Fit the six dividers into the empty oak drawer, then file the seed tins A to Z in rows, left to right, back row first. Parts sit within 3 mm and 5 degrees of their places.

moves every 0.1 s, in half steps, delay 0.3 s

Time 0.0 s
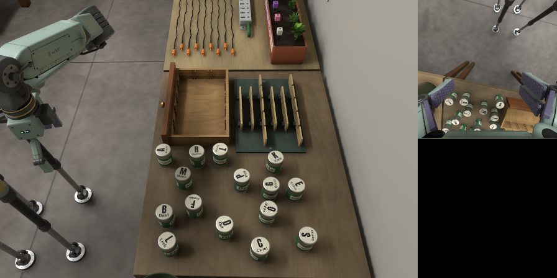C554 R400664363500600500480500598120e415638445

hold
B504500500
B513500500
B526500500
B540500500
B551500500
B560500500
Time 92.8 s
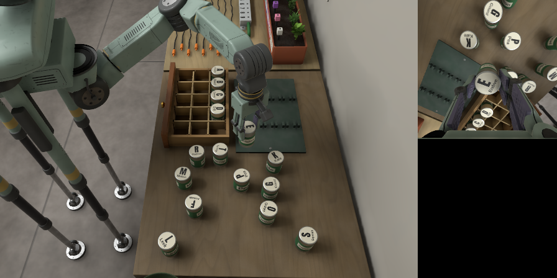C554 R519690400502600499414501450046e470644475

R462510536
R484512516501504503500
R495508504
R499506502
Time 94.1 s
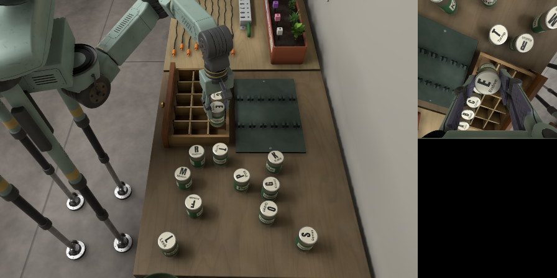C554 R500693418500600500407500463046e455649496

R500562500
R500554500
R500536500
R500518500
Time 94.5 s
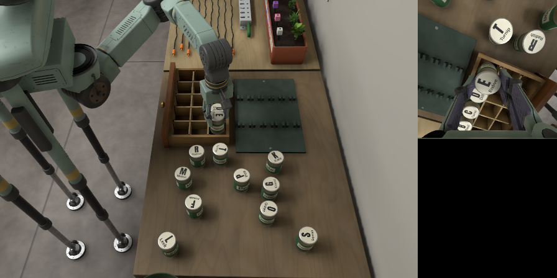C554 R500705418500600500407500463046e456654497

hold
hold
R500502500502502501510
hold
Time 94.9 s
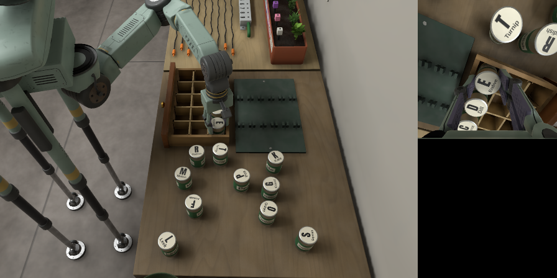C554 R500713418500600500407500463046e457658498

R500500500500500500500
hold
hold
R500492500
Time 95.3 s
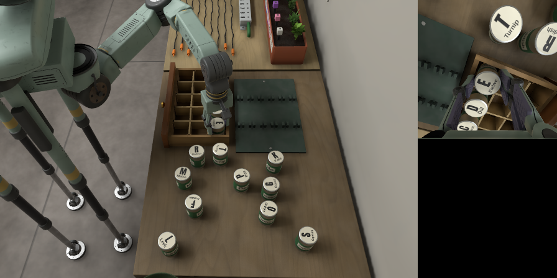C554 R500713418500600500407500464054e457657497

R498480499
R498462492
R495452481500502500500
R489462452500506500500
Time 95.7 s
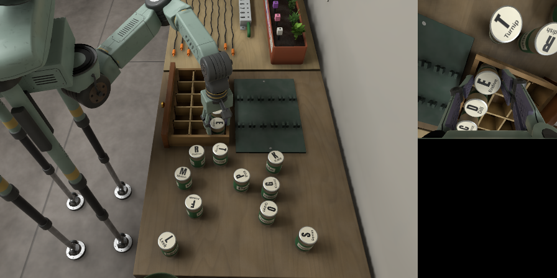C554 R500712418500600500407500464057e457657498

R479482418500510500509
R473494386500514500500
R467498368500514500500
R465500360500516500500
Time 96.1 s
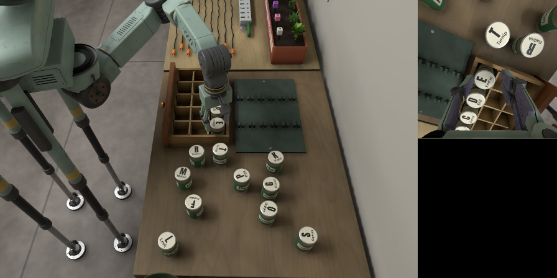C554 R499704414500600500406500465057e459653494

R465502360500516500500
R465500360500516500500
R464500362499516502500
R469500377497514501500
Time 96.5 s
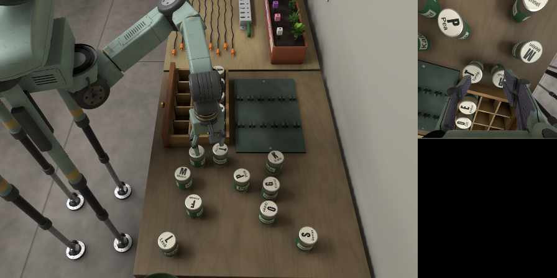C554 R492704388500600501403500475066e472648476

R474502396498512499500
R484508430498508499500
R490514462
R498514487
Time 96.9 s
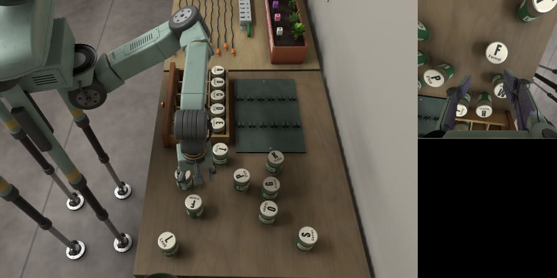C554 R485704360500600501401500486066e482646450

R501508498
R502504501
hold
hold
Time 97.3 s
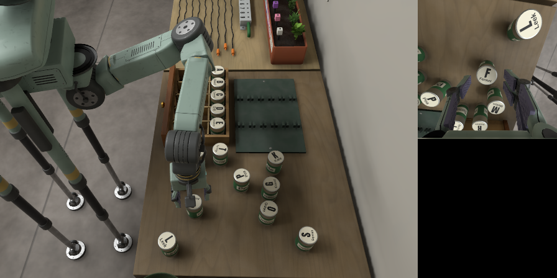C554 R483706350500600501401500490066e484646440

R500500500
hold
R500502500
R500508500
R500518500
R501526498
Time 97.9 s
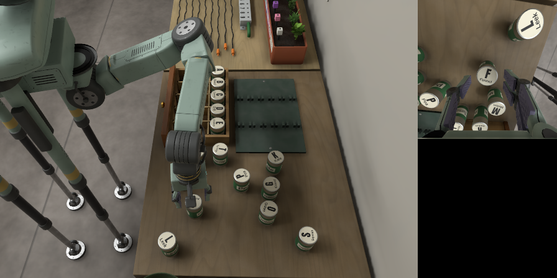C554 R483706350500600500401500489066e484647440

R500532500
R500530500499500502478
R500522500
R502512501
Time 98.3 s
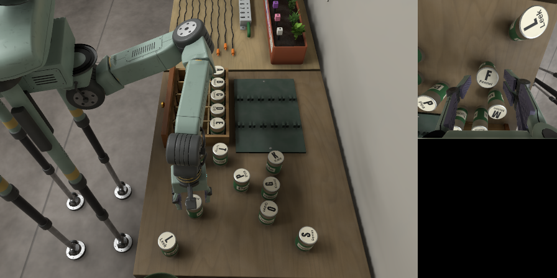C554 R483710350500600500401500489065e485648440

hold
hold
hold
hold
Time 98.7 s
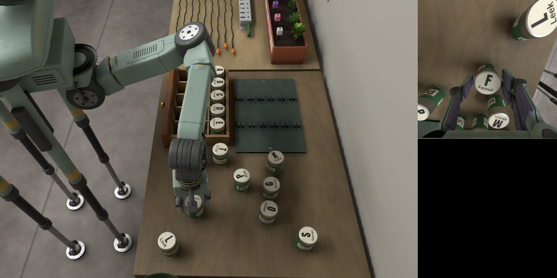C554 R483714350499600500401499489054e485651440

R500500500500500500496
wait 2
R500490500
R500474500
R500440500
R499410502e490472501
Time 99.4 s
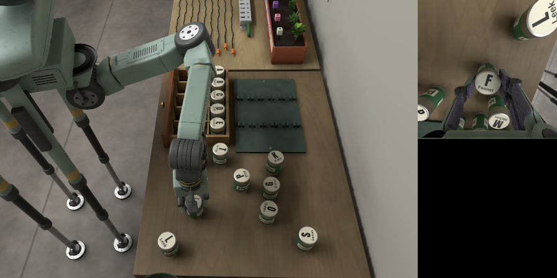C554 R483714350499600500401499489047e485651440

R499400518501494498500e496490511
R501414540501484498500e492492533
R502444578500470500500
R503474609502460501500
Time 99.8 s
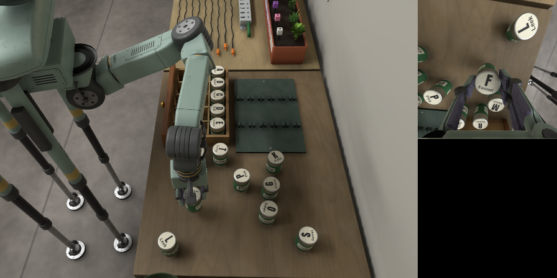C554 R483700350500600500401500489046e484646441

R502492629502452501500
R503500635502448501500
R503500639502446501500
R503500644502446501500
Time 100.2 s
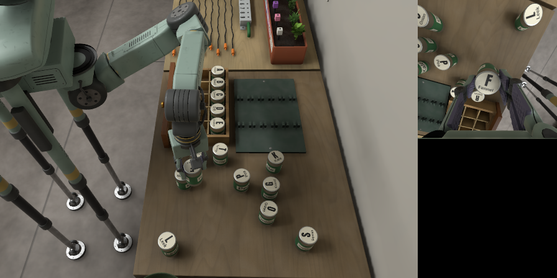C554 R483690365500600499404500471046e480644454

R502502641502446501500e416514618
R502502641502446501500
R502502641502446501500
R502500641502446501500e384504589
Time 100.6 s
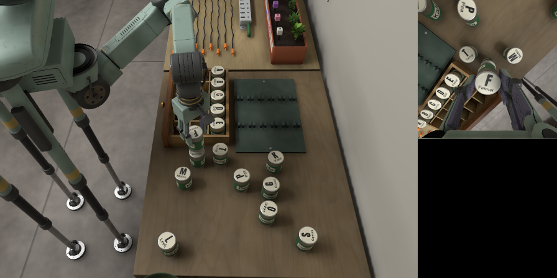C554 R484690397501600500425500434046e466644481

R502500641502446501500e379500574
R503500644502446501500
R504500642502446501500
R503500639502446501500
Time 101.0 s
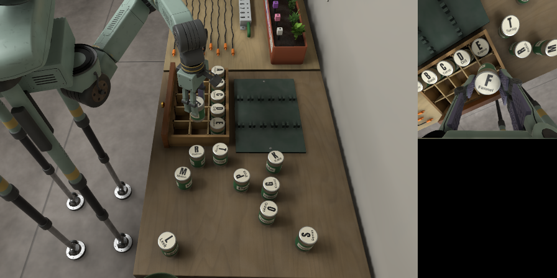C554 R484690425500600500455500411046e446647502

R503500639501446498500
R503500639501448498500
R503502623502454501500
R503504600502462501500
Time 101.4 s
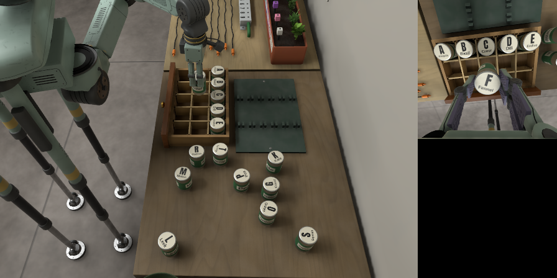C554 R485690454500600500492500400046e422649513

R502506564503474499500
R500510535503486499500
R502510513
R502508504
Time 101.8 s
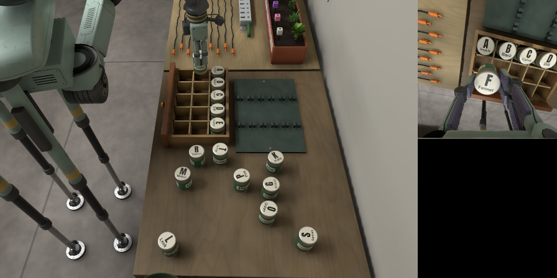C554 R485691478500600500523500403046e407651516

hold
hold
hold
R501504498498500499500
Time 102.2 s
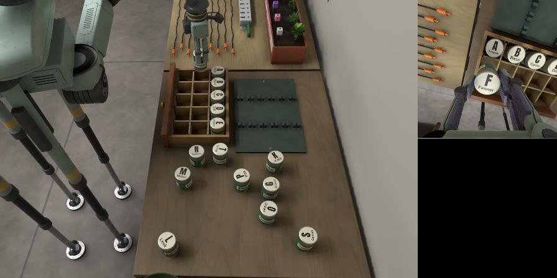C554 R485692481500600501526501403046e405652517

R501510498
R498528499498498499500
R498544499497498501500
R500558500
R502564501
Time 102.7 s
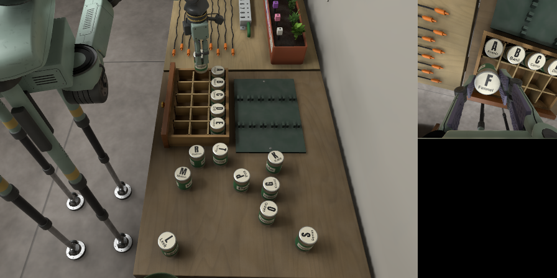C554 R485694480500600500526500403046e405653517

R500560500
R498554499
R500536500
R500520500
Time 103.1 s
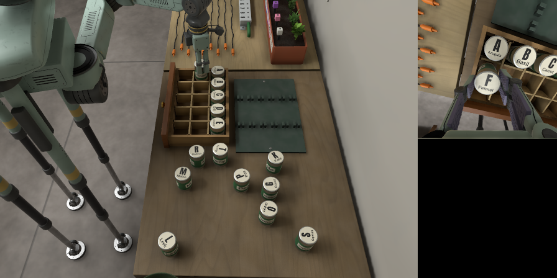C554 R485706481500600499527499404046e404658518

hold
hold
R500502500500500500510
hold
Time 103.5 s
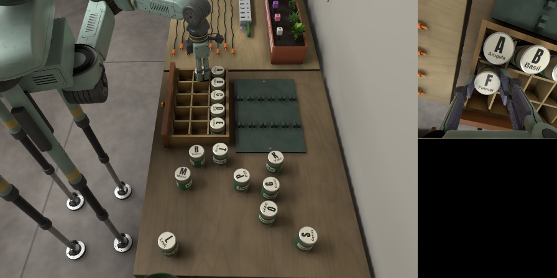C554 R485713480500600499527499404047e404662519

hold
hold
R500498500
R500490500
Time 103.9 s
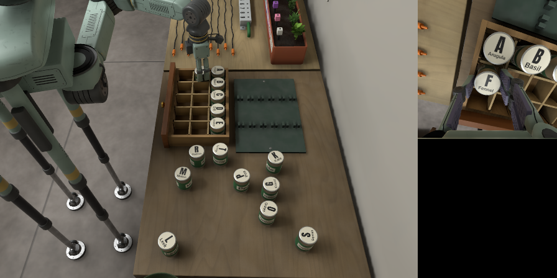C554 R485713480500600499527499404054e404662519

R500480500
R501464494500504500500e508492498
R508452484500510500500e515486498
R521462457500528500500
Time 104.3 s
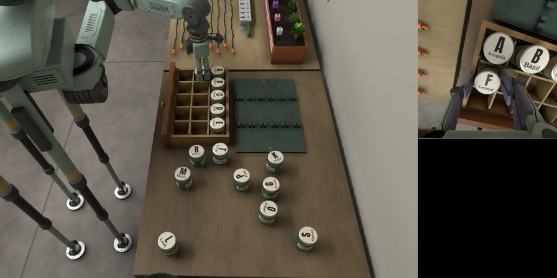C554 R485712480500600499527499404057e404662519

R534480427500548500509
R547496398500568500500
R553500380501580498500
R557500373501586498500
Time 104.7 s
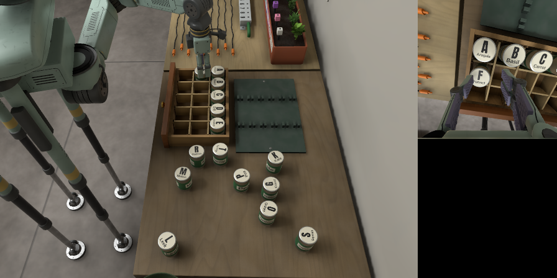C554 R488704474500600499513499401057e408659518

R559500370500588500500
R560500368500588500500
R558500372499586497500
R558500372499586497500
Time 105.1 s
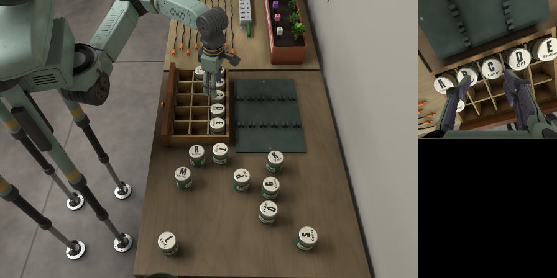C554 R499704450500600500456500410066e431659513

R560502368498588499500e603488405
R560502368498588499500e591480398
R559500370499586497500e585494392
R561500371499586497500
